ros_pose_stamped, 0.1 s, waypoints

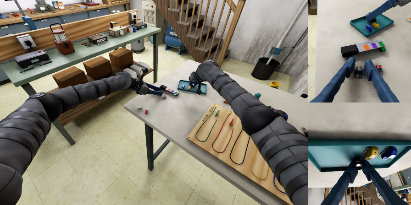R 866 -134 24, 63 10 -77, -13 99 2, 10. L 751 76 22, 48 -68 -55, -82 -58 0, 21. Camera 101 12 551, 71 11 -69, 15 -99 0
right_pose: {position: {x: 0.8664, y: -0.1337, z: 0.0238}, orientation: {x: -0.059, y: 0.939, z: 0.030, w: 0.339}}
right_gripper: {position: 0.0103}
left_pose: {position: {x: 0.7505, y: 0.0762, z: 0.0218}, orientation: {x: 0.781, y: -0.407, z: 0.421, w: 0.217}}
left_gripper: {position: 0.0214}

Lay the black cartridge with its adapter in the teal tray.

right_pose: {position: {x: 0.8664, y: -0.1340, z: 0.0227}, orientation: {x: -0.059, y: 0.939, z: 0.030, w: 0.338}}
right_gripper: {position: 0.0194}
left_pose: {position: {x: 0.7505, y: 0.0763, z: 0.0212}, orientation: {x: 0.781, y: -0.405, z: 0.424, w: 0.214}}
left_gripper: {position: 0.0004}
